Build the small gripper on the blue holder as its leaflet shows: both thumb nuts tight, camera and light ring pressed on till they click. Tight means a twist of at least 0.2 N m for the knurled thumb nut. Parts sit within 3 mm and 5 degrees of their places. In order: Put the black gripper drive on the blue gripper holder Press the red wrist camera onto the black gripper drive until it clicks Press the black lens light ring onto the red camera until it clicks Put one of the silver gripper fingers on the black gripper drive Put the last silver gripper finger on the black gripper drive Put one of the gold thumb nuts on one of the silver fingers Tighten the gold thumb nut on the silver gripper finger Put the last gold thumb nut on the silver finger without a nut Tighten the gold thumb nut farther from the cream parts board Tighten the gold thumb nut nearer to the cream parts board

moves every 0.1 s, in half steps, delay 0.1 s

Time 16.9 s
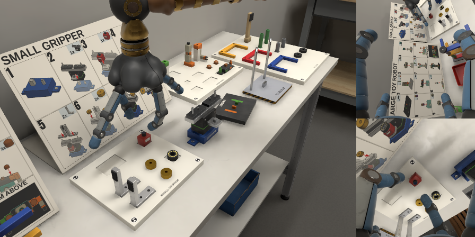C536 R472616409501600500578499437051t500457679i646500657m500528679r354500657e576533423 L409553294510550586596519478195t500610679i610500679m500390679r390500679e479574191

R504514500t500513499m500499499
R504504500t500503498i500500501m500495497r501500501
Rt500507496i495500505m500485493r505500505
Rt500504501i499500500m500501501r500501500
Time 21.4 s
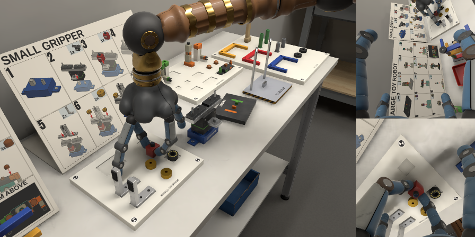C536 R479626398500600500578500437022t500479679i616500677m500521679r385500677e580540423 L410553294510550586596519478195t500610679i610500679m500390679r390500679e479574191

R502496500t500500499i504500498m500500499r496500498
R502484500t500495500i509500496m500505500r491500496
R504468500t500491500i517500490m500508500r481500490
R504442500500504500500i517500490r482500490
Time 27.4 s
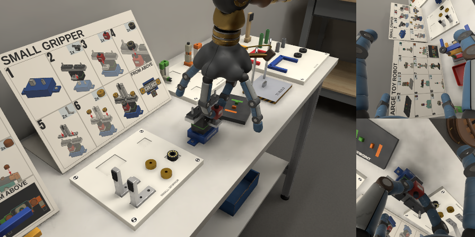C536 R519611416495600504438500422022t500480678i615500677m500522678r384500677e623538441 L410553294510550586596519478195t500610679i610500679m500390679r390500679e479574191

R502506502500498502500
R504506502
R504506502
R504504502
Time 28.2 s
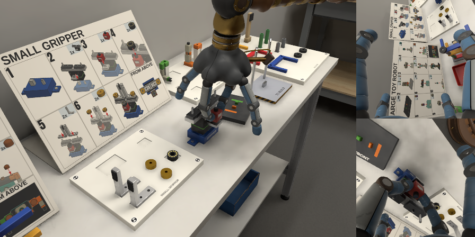C536 R519613416495600504438500421022t500480678i615500677m500522678r384500677e624540441 L410553294510550586596519478195t500610679i610500679m500390679r390500679e479574191

hold
R504502500
R504502502
R502500504
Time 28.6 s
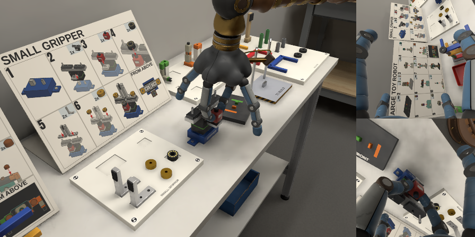C536 R519614416495600504439500421022t500480678i615500677m500522678r384500677e624540441 L410553294510550586596519478195t500610679i610500679m500390679r390500679e479574191

R502500502
R502502500
hold
hold
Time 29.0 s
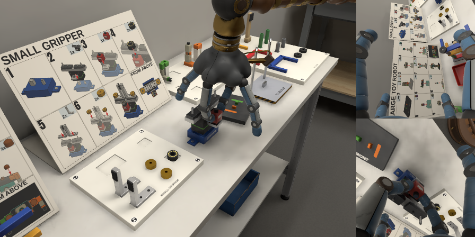C536 R519614416495600504438500421022t500480678i615500677m500522678r384500677e624540441 L410553294510550586596519478195t500610679i610500679m500390679r390500679e479574191

hold
R504502500
R504506500
R502508500
R502508500
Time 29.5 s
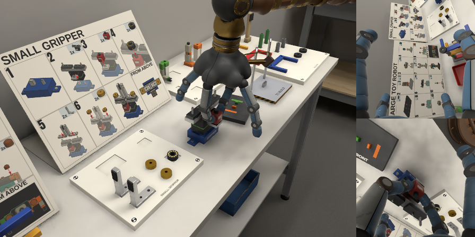C536 R519615416495600504439500421022t500480678i615500677m500522678r384500677e624541440 L410553294510550586596519478195t500610679i610500679m500390679r390500679e479574191

hold
R502506500
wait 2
Rt500508496i502500499m500487494r498500499
Rt500486505i510500495m500511504r490500495
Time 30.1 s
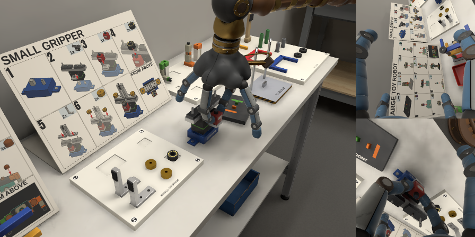C536 R519616416495600504438500421022t500480678i615500677m500522677r384500677e624541440 L410553294510550586596519478195t500610679i610500679m500390679r390500679e479574191

Rt500453510i520500489m500548510r483500491
Rt500430506i521500487m500573505r478500487
Rt500432497i516500489m500563500r481500487
Rt500461494i513500490m500538495r487500490
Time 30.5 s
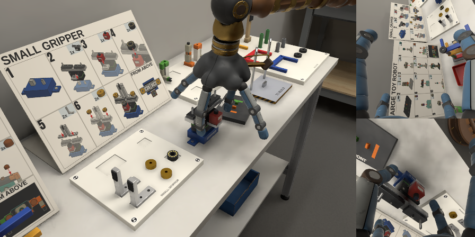C536 R519617416495600504438500421134t500423687i635500666m500576687r364500666e624542440 L409553294510550586596519478195t500610679i610500679m500390679r390500679e479574191

Rt500478493m500524493
Rt500490496r496500496
Rt500493497
Rr498500498
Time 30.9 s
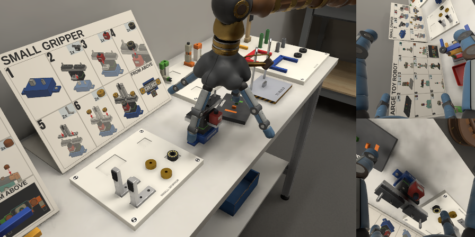C536 R519616416495600504438500421195t500391679i646500658m500608680r356500659e624542440 L410553294510550586596519478195t500610679i610500679m500390679r390500679e479574191

Rr496500496
R504498500t500511500m500496500r497500497
R504492500t500515501m500490500
R502484500t500513500m500488500
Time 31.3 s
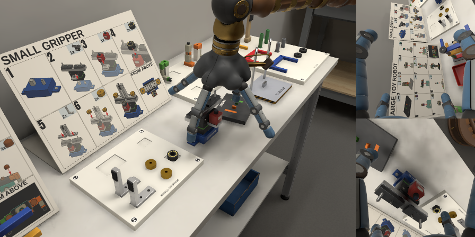C536 R519616416495600504439500421191t500396679i646500658m500606679r358500661e624542440 L410553294510550586596519478195t500610679i610500679m500390679r390500679e479574191

R502476500t500507500m500489500e492482503
R501468494500504500500t500505500m500489500
R499462488500508500500t500504500m500489500
R493466477498516500500t500505500m500489500
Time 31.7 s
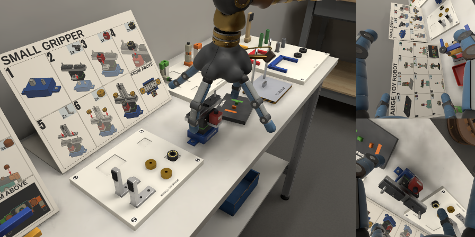C536 R519610415495600504437500423164t500407679i646500658m500591679r358500661e624538441 L410553294510550586596519478195t500610679i610500679m500390679r390500679e479574191

R486482461496526498500t500507500m500489500
R481500454496532498500t500508500m500489500
R479514452498532498500t500508500m500489500
R477522456498532498500t500508500m500488500e456518485
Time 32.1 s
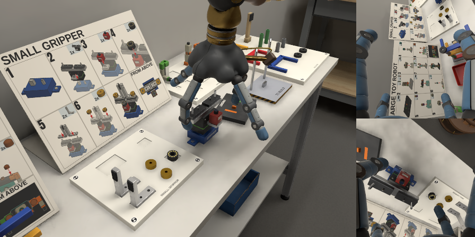C536 R515608407496600503422499437142t500416679i646500658m500577679r358500661e618539440 L410553294510550586596519478195t500610679i610500679m500390679r390500679e479574191

R472526461498534500500t500508500m500488500e456520483
R466526468498534500500t500508500m500488500e451524479
R461526474496534498500t500508500m500488500e449524477
R456524483496534498500t500508500m500488500
